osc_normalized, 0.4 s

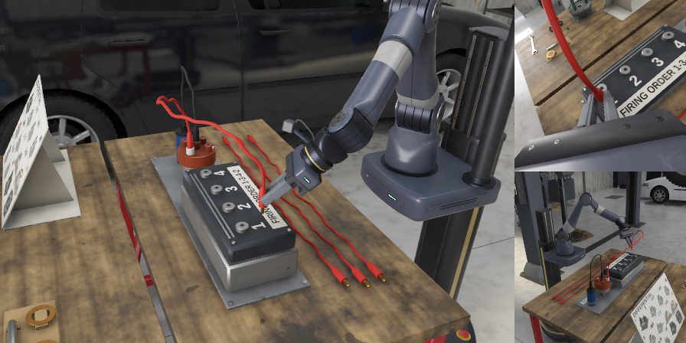R 611 202 214, 64 -30 -71, -42 -91 0, 15. Base. Camera 1002 1025 779, -36 -80 -49, -92 39 3

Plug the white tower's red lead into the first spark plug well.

[0.203, -0.095, -0.043, -0.008, -0.007, 0.001, 0.99, 0.000, 0.000, 0.000]
